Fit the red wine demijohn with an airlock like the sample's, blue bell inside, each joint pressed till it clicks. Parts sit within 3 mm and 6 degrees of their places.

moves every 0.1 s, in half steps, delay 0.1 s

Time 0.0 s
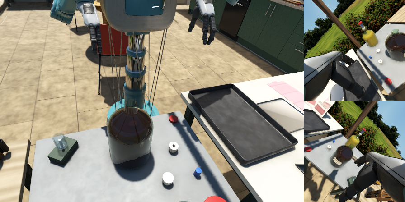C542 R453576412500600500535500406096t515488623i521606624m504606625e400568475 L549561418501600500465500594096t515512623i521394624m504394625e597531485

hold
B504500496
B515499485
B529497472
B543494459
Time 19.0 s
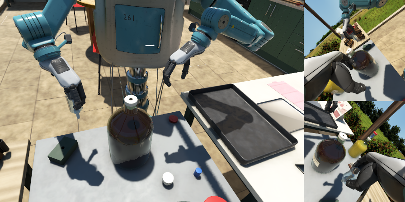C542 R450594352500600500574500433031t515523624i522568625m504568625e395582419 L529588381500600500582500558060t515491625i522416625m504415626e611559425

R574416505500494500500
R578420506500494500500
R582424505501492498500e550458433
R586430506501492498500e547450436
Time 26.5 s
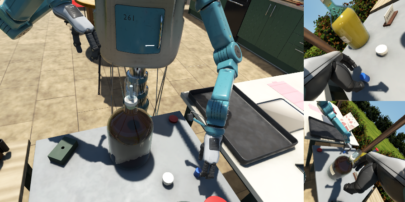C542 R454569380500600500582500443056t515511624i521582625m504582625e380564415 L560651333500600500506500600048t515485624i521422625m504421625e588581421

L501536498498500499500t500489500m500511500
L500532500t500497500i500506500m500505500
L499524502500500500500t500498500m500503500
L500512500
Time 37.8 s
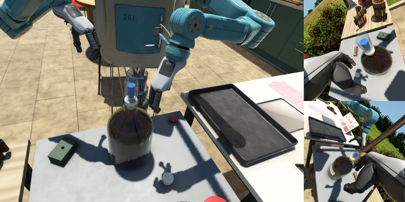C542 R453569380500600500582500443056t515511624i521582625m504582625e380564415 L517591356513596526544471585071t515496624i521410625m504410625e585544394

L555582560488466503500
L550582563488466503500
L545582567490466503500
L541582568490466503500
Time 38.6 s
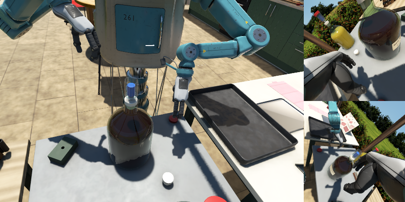C542 R454569380500600500582500443056t515511624i521582625m504582625e380564415 L535626383500599511498489599071t515496624i521410625m504410625e606563421

L527586571487466497500e494552555
L523584570489468497500e487550553
L519584565491476498500e485544545
L515578556495486497500e487534537
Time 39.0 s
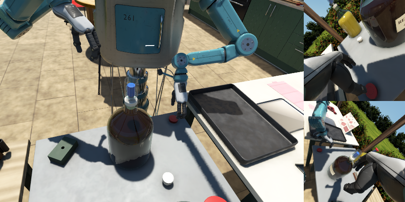C542 R453569380500600500582500443056t515511624i521582625m504582625e380564415 L541644398500600502474498597071t515496624i521410625m504410625e605574433

L509564535498494499500e488522524
L504544515
L501522504
L501508502
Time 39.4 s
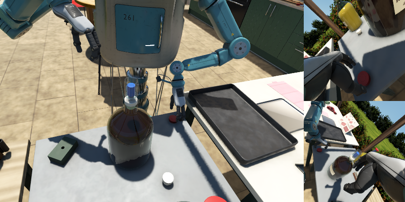C542 R454569380500600500582500443056t515511624i521582625m504582625e380564415 L542656405500600500470500595071t515496624i521410625m504410625e602579438

hold
hold
hold
L499506498t500494500i500507500m500505500
L501516498
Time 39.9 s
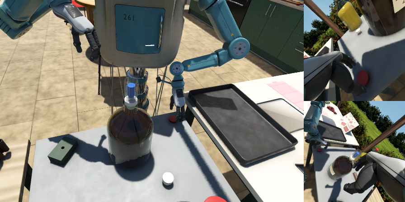C542 R453569380500600500582500443056t515511624i521582625m504582625e380564415 L542656405500600500470500595071t515496624i521410625m504410625e602579439

L501528498i500507500m500505500
L499536498t500495500i500506500m500505500
L498532499t500496500i500506500m500505500
L500522500t500496500m500505500
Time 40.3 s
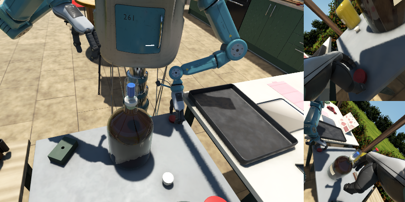C542 R453569380500600500582500443056t515511624i521582625m504582625e380564415 L542662404500600500470500595057t515489624i521419625m504417625e600581439

Lt500496500i500505500m500505500
L500504500t500496500i500505500m500505500
Lt500496500m500505500
Lt500496500i500504500m500505500
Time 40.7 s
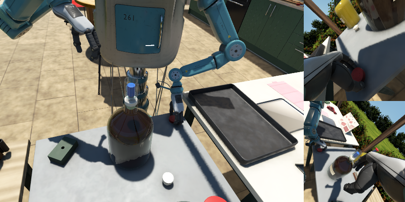C542 R453569380500600500582500443056t515511624i521582625m504582625e380564415 L542664404500600500470500595046t515485624i521425625m504423625e599582439

Lt500501500i500499500m500505500
Lm500505500
Lt500499500m501500500
Lt501485498i500508499m500502499
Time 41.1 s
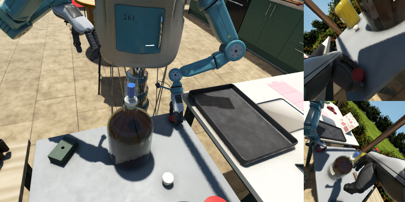C542 R453569380500600500582500443056t515511624i521582625m504582625e380564415 L542664404500600500470500595045t515486624i521425625m504428625e599582439

Lt502471494i499517497m500506498
Lt503464489i499523494m500512496
L500498500t503466490
L500486500t503466489i499524493m501514496
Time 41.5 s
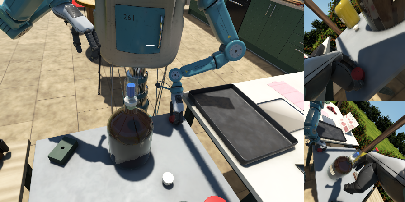C542 R453569380500600500582500443056t515511624i521582625m504582625e380564415 L542664404500600500470500595040t515481624i521426625m504427625e599582439

L499468496
L496444485e514482484
L492426471e516476473
L487414460500506500500
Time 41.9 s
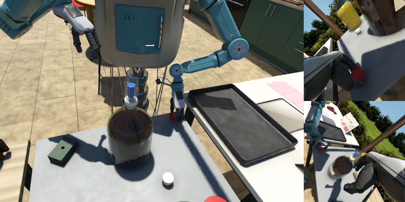C542 R453569380500600500582500443056t515511624i521582625m504582625e380564415 L542656402500600500470500595040t516481624i521426625m504427625e601580438

L484408457500514500500
L481404453500524500500
L479404452500530500500e518454460
L477406452500534500500e515450457
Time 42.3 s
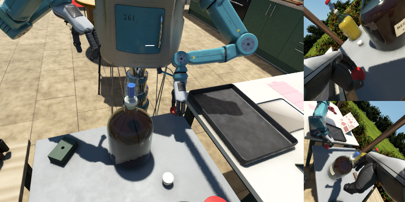C542 R453569380500600500582500443056t515511624i521582625m504582625e380564415 L539636393500600500482500598040t516481624i521426625m504427625e605573432

L477408452500534500500e512450460
L475408453500534500500e508450461
L471408452500534500500
L467408453501534502500
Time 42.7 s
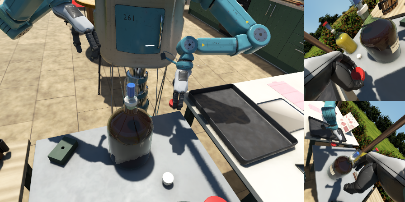C542 R454569380500600500582500443056t515511624i521582625m504582625e380564415 L533616383500600500508500600040t516481624i521426625m504427625e607563423

L465408453501534502500
L463410454500534500500
L461412454500534500500t502466489
L457412456501534502500e479448454
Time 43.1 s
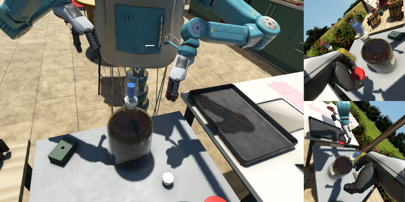C542 R454569380500600500582500443056t515511624i521582625m504582625e380564415 L526597373501600500532500595040t516481624i521426625m504427625e606553414

L453414457501534502500e473448453
L449416458500532500500
L444418459500532500500
L438422461501534502500
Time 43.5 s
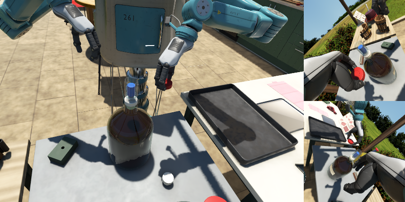C542 R454569380500600500582500443056t515511624i521582625m504582625e380564415 L514577362501600500557499582040t515481624i521426625m504427625e598540401

L430428463501534502500
L421440469498534501500
L415456477498532501500
L426488487499528502500
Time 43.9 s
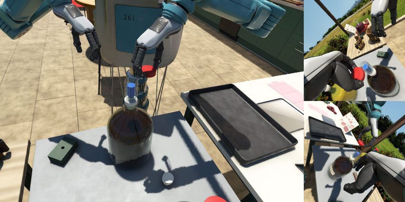C542 R454569380500600500582500443056t515511624i521582625m504582625e380564415 L500565356500600500574499568040t515481624i521426625m504427625e588535394

L447516493501522502500
L473532499500512500500
R500500500 L492532500
L501520502
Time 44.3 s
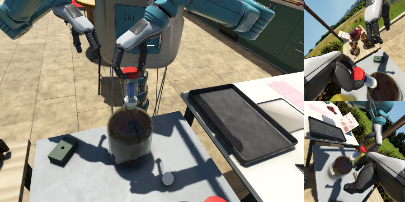C542 R453569380500600500582500443056t515511624i521582625m504582625e380564415 L491568355500600501582499557040t515481624i521426625m504427625e578536389

hold
L500502500
hold
L500500500
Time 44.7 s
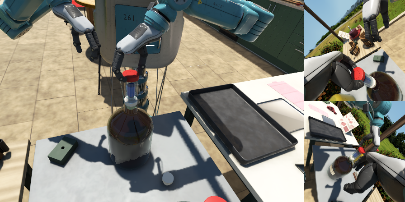C542 R453569380500600500582500443056t515511624i521582625m504582625e380564415 L491570355500600500582500557040t515481624i521426625m504427625e578538390

Lt501466490
hold
hold
L502502499502500501500t504465489m501513496
L504504499505500503500
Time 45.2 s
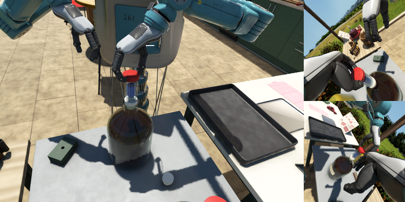C542 R453569380500600500582500443056t515511624i521582625m504582625e380564415 L491570355500600500582500557040t514482624i521427625m504427625e579538390

L504508499505500503500
L502510501
L501512502
L500512500
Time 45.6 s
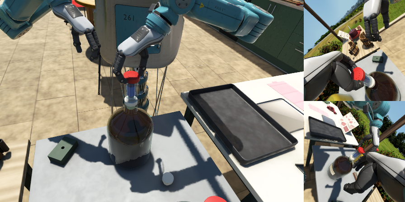C542 R453569380500600500582500443056t515511624i521582625m504582625e380564415 L491571355499600503582499557040t515482624i521426625m504428625e579539390

L499512498
L500512500
L500512500
L500510500
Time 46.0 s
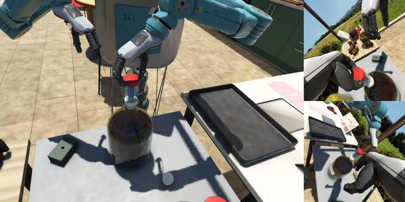C542 R453569380500600500582500443056t515511624i521582625m504582625e380564415 L491574355499600503582499557040t515482624i521426625m504428625e579540391

L500510500
L500514500
L500514500
L502514501
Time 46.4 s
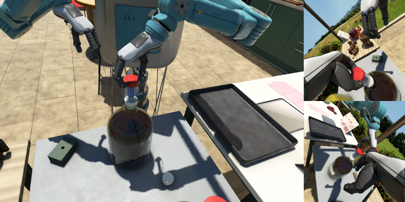C542 R453569380500600500582500443056t515511624i521582625m504582625e380564415 L491575355498600503582500557040t515482624i521427625m504428625e579541391

hold
L500514500
hold
hold
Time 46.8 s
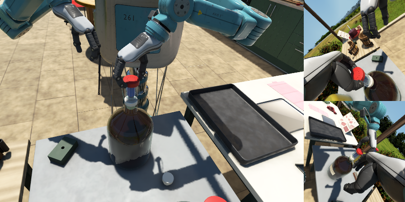C542 R453569381500600500582500443056t515511624i521582625m504582625e380564415 L491575355498600502582500557040t515482624i521427625m504428625e579541391

hold
L502510499
L502506499
L502502499
L500498500
L500498500
hold
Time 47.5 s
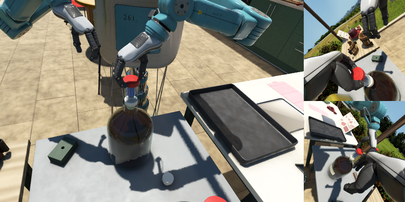C542 R453569380500600500582500443056t515511624i521582625m504582625e380564415 L491575355499600503582499557040t515482624i521427625m504428625e579541391

hold
Lt501481497i500512498m500506499
Lt501500500i500501500m500501500
L500502500t500501500i500499500m500499500
Lt500501500i500499500m500499500
Lt500501500i500498500m500498500
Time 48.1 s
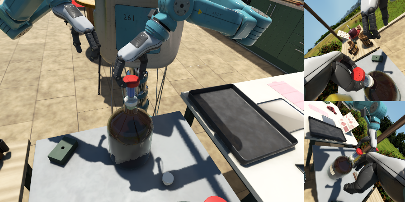C542 R453569380500600500582500443056t515511624i521582625m504582625e380564415 L491574355499600503582499557044t515485625i521425625m504427625e579541391

L502498499t500502500i500498500m500497500
L500486500t500508500i500491500m500491500
L502472501t500511500i500486500m500487500
L515460502m500488500
L535454499499500498500i500494500
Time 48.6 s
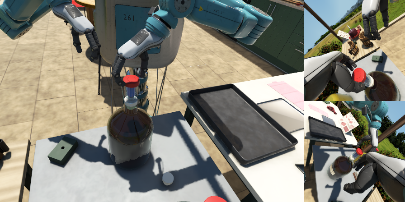C542 R453569380500600500582500443056t515511624i521582625m504582625e380564415 L492571355498600503582500557063t515493625i521414625m504416626e580538391

L564464500499500498500i500499500
L587478500498500499500
L599498501
L599510500498500499500
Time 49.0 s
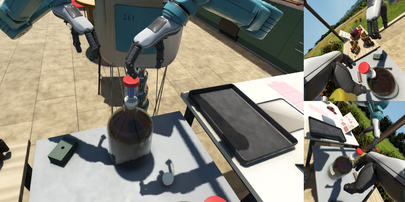C542 R453569380500600500582500443056t515511624i521582625m504582625e380564415 L506564355499600502582500557071t515496625i521410625m504411626e593537397

L593516500
L582520499e558502549
L562516498499500498500t500499500
L541512499
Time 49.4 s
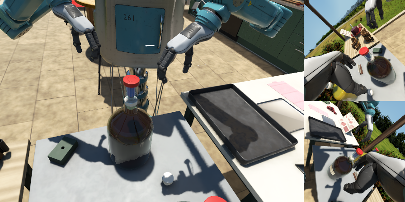C542 R453569380500600500582500443056t515511624i521582625m504582625e380564415 L523567355500600501582500557071t515496625i521410625m504411626e603538405

L518506499
L506502500500500500500
L500500500
hold
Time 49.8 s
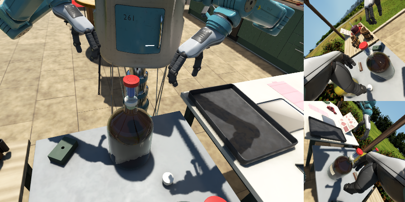C542 R453569380500600500582500443056t515511624i521582625m504582625e380564415 L529569355500600500582500557070t515496625i521410625m504411626e606538409

hold
hold
hold
hold
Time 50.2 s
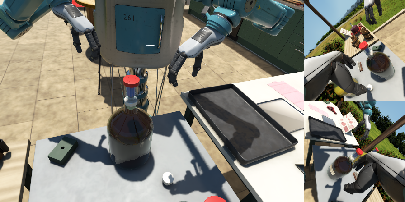C542 R453569380500600500582500443056t515511624i521582625m504582625e380564415 L529569355500600500582500557070t515496625i521410625m504411626e606538408

hold
hold
hold
hold
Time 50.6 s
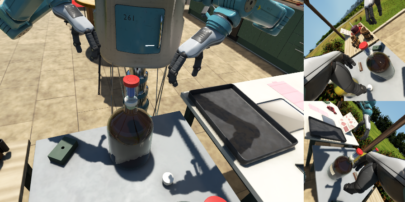C542 R453569380500600500582500443056t515511624i521582625m504582625e380564415 L529569355500600500582500557070t515496625i521410625m504411626e606538408

done
